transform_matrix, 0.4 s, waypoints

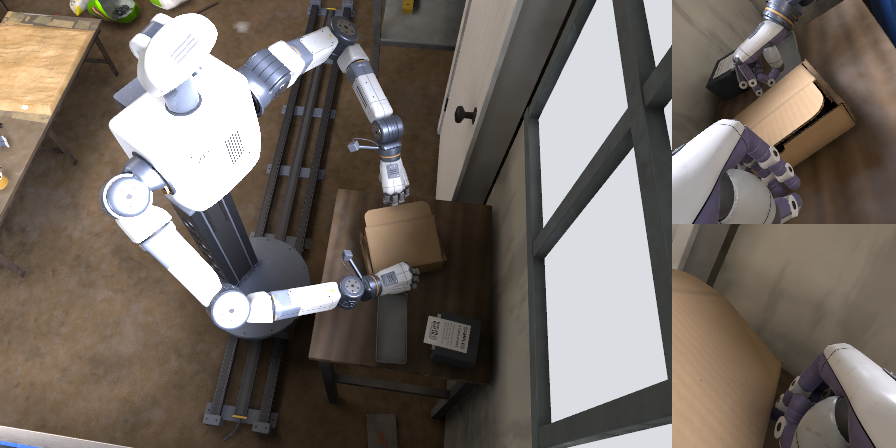R 578 187 52, 16 55 -82, 53 65 54, 0, tips 21 44 80, 18 47 124, 6 43 74, -10 41 66, -22 39 60. L 394 326 99, 1 -1 -100, -77 64 -2, 2, tips 15 -37 124, 21 -54 126, 4 -54 125, -13 -56 122, -27 -57 110. Base. Camera 812 -361 1435, -32 35 -88, 77 63 -3
right matrix: -0.837 0.525 0.156 0.578 0.514 0.655 0.554 0.187 0.189 0.543 -0.818 0.052; gripper: 0.000; thumb: 0.021 0.044 0.080; index: 0.018 0.047 0.124; middle: 0.006 0.043 0.074; ring: -0.010 0.041 0.066; little: -0.022 0.039 0.060
left matrix: -0.644 -0.765 0.013 0.394 -0.765 0.644 -0.011 0.326 0.000 -0.017 -1.000 0.099; gripper: 0.002; thumb: 0.015 -0.037 0.124; index: 0.021 -0.054 0.126; middle: 0.004 -0.054 0.125; ring: -0.013 -0.056 0.122; little: -0.027 -0.057 0.110
base: 0.000 0.000 0.000

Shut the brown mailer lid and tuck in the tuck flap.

right matrix: -0.837 0.525 0.157 0.572 0.515 0.654 0.554 0.191 0.188 0.545 -0.817 0.052; thumb: 0.022 0.044 0.081; index: 0.018 0.047 0.125; ring: -0.010 0.040 0.067; little: -0.022 0.039 0.061
left matrix: -0.642 -0.767 0.010 0.417 -0.767 0.642 -0.006 0.306 -0.001 -0.012 -1.000 0.094; gripper: 0.000; thumb: 0.015 -0.040 0.124; index: 0.021 -0.049 0.125; middle: 0.004 -0.050 0.125; ring: -0.013 -0.051 0.122; little: -0.027 -0.053 0.110
